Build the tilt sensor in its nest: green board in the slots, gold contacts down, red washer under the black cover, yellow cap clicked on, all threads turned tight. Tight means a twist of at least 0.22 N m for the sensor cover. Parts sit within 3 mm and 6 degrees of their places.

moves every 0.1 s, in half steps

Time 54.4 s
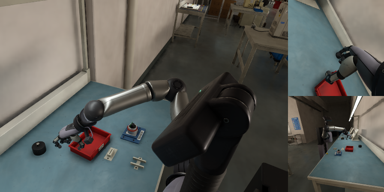C532 R445644380500600500400500502041t513503597i513576599m505537562r491534555e536589409

R444526525500508500500
R424532534500510500500
R417532538500512500500
R422524538501512502500e435524485
R436514530
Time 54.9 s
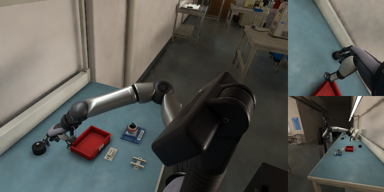C532 R430650387501600500400501509045t513500601i513579602m505537562r491534555e524592405

R448506523501508502500
R452504522501506502500
R444506525501508502500
R428514533501510502500
R417522538500512500500
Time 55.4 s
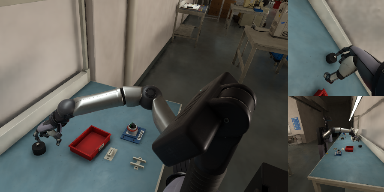C532 R417652393500600500401500515045t513500601i513579602m505537562r491534555e513596402

R421526536500512500500
R433524530501510502500
R454516521
R471510514501504502500
R486506507
